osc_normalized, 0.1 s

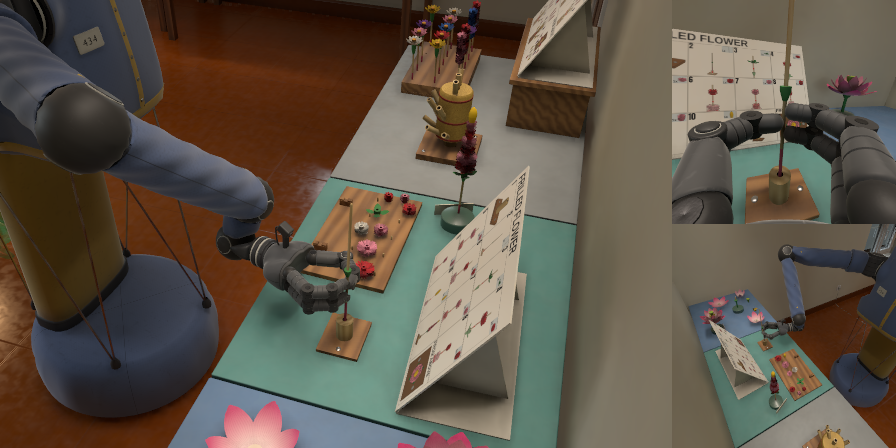R 858 -295 132, 98 -18 4, -18 -98 0, 0, tips 0 -12 158, 15 10 159, -15 10 159. Camera 1182 -1127 981, -31 72 -62, 92 40 1

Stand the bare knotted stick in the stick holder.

[-0.002, -0.001, -0.010, 0.000, 0.000, 0.000, 1.00, 0.000, 0.000, 0.000, 0.000, 0.000, 0.000, 0.000, 0.000, 0.000]
